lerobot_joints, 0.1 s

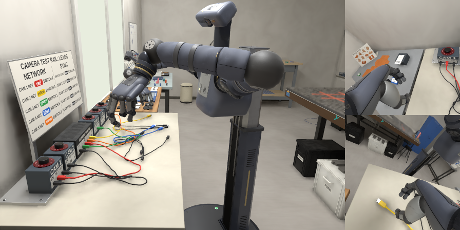R joints 108 82 -125 87 -65 103 42, 328 -507 99, -4 -5 -100, -79 61 1, 34, tips 15 22 124, 23 71 125, 6 71 125, -10 40 66, -21 39 59. L joints 137 70 -122 119 -107 85 -98, 497 362 298, 4 -6 -100, -82 -58 0, 34, tips 15 -23 124, 24 -71 125, 7 -72 125, -10 -40 66, -22 -39 60. Torso joints 675. Base. Camera 512 1080 544, -21 -93 -31, -98 22 1
{"right_j1.pos": 108.0, "right_j2.pos": 82.1, "right_j3.pos": -125.4, "right_j4.pos": 87.2, "right_j5.pos": -64.7, "right_j6.pos": 103.1, "right_j7.pos": 42.1, "right_grip.pos": 35, "right_thumb_x.pos": 14.7, "right_thumb_y.pos": 22.4, "right_thumb_z.pos": 124.1, "right_index_x.pos": 23.2, "right_index_y.pos": 71.0, "right_index_z.pos": 125.3, "right_middle_x.pos": 6.2, "right_middle_y.pos": 71.2, "right_middle_z.pos": 125.3, "right_ring_x.pos": -9.9, "right_ring_y.pos": 40.1, "right_ring_z.pos": 66.1, "right_little_x.pos": -21.2, "right_little_y.pos": 39.2, "right_little_z.pos": 59.3, "left_j1.pos": 136.9, "left_j2.pos": 70.5, "left_j3.pos": -121.8, "left_j4.pos": 118.9, "left_j5.pos": -106.8, "left_j6.pos": 84.5, "left_j7.pos": -98.2, "left_grip.pos": 35, "left_thumb_x.pos": 15.1, "left_thumb_y.pos": -22.6, "left_thumb_z.pos": 124.4, "left_index_x.pos": 23.6, "left_index_y.pos": -71.3, "left_index_z.pos": 125.0, "left_middle_x.pos": 6.6, "left_middle_y.pos": -71.7, "left_middle_z.pos": 125.5, "left_ring_x.pos": -9.8, "left_ring_y.pos": -39.9, "left_ring_z.pos": 65.8, "left_little_x.pos": -21.5, "left_little_y.pos": -39.2, "left_little_z.pos": 59.7, "t1.pos": 675.3, "forward.pos": 0.0, "left.pos": 0.0, "turn_left.pos": 0.0}

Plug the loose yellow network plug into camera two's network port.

{"right_j1.pos": 105.0, "right_j2.pos": 84.3, "right_j3.pos": -126.3, "right_j4.pos": 84.0, "right_j5.pos": -64.6, "right_j6.pos": 99.5, "right_j7.pos": 41.2, "right_grip.pos": 35, "right_thumb_x.pos": 14.6, "right_thumb_y.pos": 22.6, "right_thumb_z.pos": 124.3, "right_index_x.pos": 23.2, "right_index_y.pos": 71.2, "right_index_z.pos": 125.3, "right_middle_x.pos": 6.2, "right_middle_y.pos": 71.1, "right_middle_z.pos": 125.2, "right_ring_x.pos": -10.0, "right_ring_y.pos": 40.2, "right_ring_z.pos": 65.8, "right_little_x.pos": -21.2, "right_little_y.pos": 39.2, "right_little_z.pos": 58.9, "left_j1.pos": 136.9, "left_j2.pos": 70.4, "left_j3.pos": -121.8, "left_j4.pos": 118.8, "left_j5.pos": -106.9, "left_j6.pos": 84.4, "left_j7.pos": -98.3, "left_grip.pos": 35, "left_thumb_x.pos": 14.7, "left_thumb_y.pos": -22.9, "left_thumb_z.pos": 124.2, "left_index_x.pos": 23.6, "left_index_y.pos": -71.4, "left_index_z.pos": 125.0, "left_middle_x.pos": 6.6, "left_middle_y.pos": -71.6, "left_middle_z.pos": 125.4, "left_ring_x.pos": -9.9, "left_ring_y.pos": -39.8, "left_ring_z.pos": 65.7, "left_little_x.pos": -21.3, "left_little_y.pos": -39.2, "left_little_z.pos": 59.7, "t1.pos": 675.4, "forward.pos": 0.0, "left.pos": 0.0, "turn_left.pos": 0.0}
